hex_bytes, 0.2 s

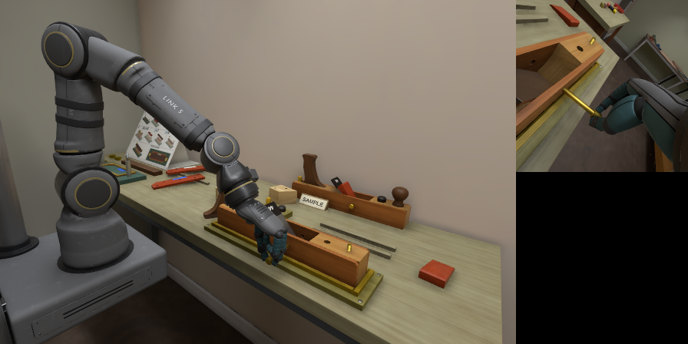R 30 289 441, 6 100 7, 76 0 -65, 2, tips 12 29 104, 13 50 105, 5 38 53. Base. Camera 335, 1 27 96, 100 -3 0

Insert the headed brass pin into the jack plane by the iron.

8067EF7F28007F1810FFC82487F7BF81F7907B7800800800800800800
